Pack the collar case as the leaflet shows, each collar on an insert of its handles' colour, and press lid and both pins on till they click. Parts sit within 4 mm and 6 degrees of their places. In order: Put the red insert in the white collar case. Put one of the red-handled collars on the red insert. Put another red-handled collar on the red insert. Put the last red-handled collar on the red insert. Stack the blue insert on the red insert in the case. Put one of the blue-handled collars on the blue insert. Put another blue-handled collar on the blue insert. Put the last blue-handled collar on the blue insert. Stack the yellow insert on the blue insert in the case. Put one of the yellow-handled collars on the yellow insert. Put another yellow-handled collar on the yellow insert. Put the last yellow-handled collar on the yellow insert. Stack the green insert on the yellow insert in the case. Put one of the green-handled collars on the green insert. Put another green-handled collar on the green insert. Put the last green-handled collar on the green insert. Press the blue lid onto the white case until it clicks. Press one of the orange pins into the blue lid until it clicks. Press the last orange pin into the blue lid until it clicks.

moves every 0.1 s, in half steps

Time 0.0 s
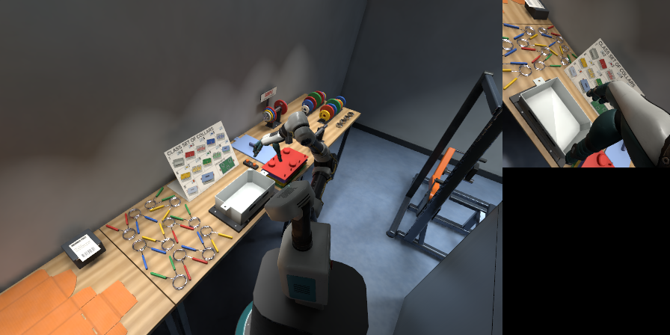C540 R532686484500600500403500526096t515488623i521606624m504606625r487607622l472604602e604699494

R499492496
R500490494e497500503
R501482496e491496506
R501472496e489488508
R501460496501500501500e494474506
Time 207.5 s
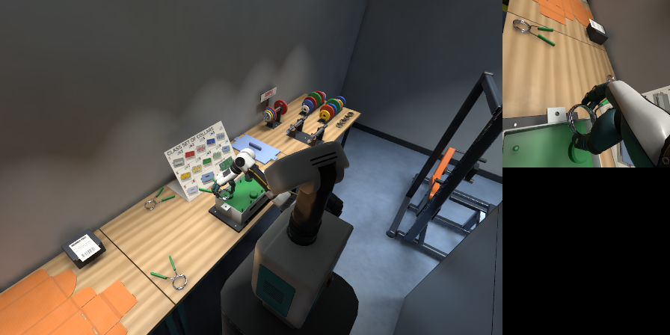C540 R483735470499600500405499470052t515514624i524581626m506581625r490542556l478542551e560710428

R611496547
R612496548
R609496547
R605496545
R583494535
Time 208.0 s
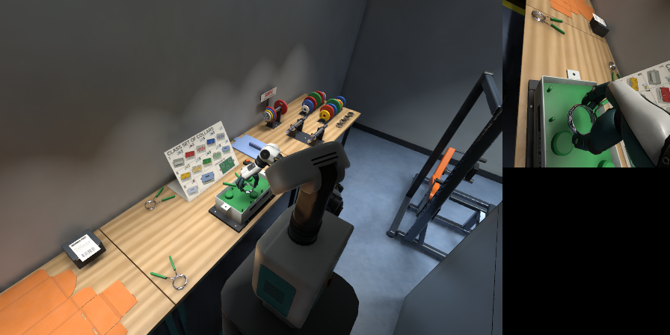C540 R512735483499600500405499470052t515514624i524581626m506581625r490542556l478542551e592691439

R558494524
R527496512
R509496505501500498500
hold
R499496497
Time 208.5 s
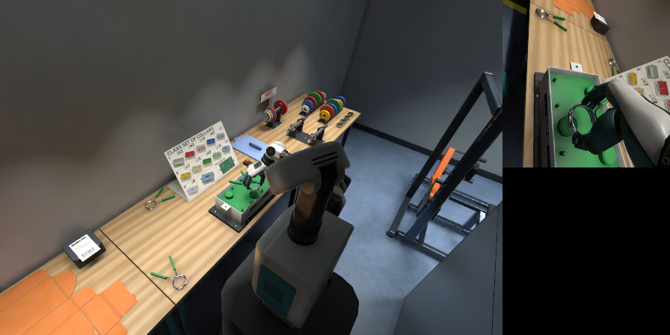C540 R520735487500600500405500470052t515514624i524581626m506581625r490542556l478542551e598683441

hold
R499502497
R499512497
R499526497
R500540500
R500546500502498501500
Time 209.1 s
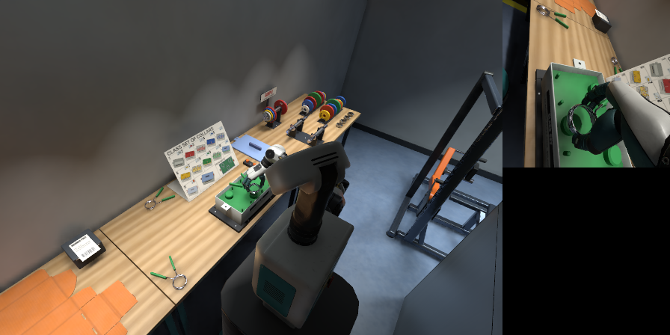C540 R520740487500600500405500470052t515514624i524581626m506581625r490542556l478542551e596688439

R498540499
R499532497500500500500
R499526497
R499520497
R499514497
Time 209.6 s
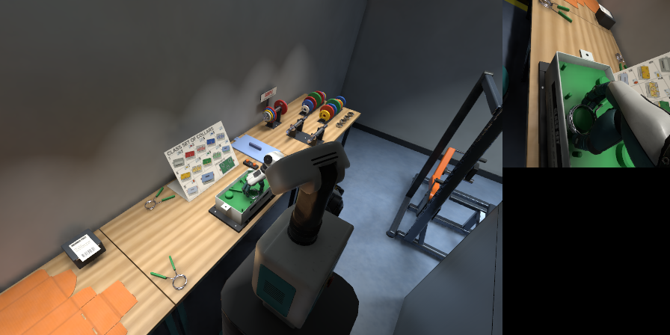C540 R520749487499600500405499469052t515514624i524581626m506581625r490542556l478542551e593694436

R499506497
hold
hold
Rt502523496i499488498m500487497r500501500
Rt501508499i500496499m500495499
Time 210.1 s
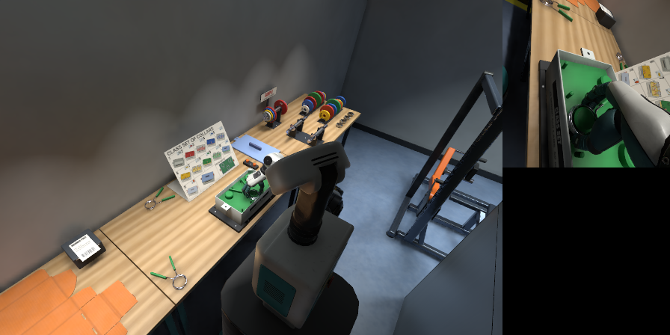C540 R520751487499600500405499469053t515513624i524581625m506581625r490542556l478542551e592695436

R498498499500498500500t500499500i500501500m500501500r500499500
Rt500497500i500503500m500503500r500499500
Rt500496500i500505500m500505500
R499494497t500494500i499507500m500507500r500500503l501498502
R499486497t500496500i499503500m500503500r500499503l500499503
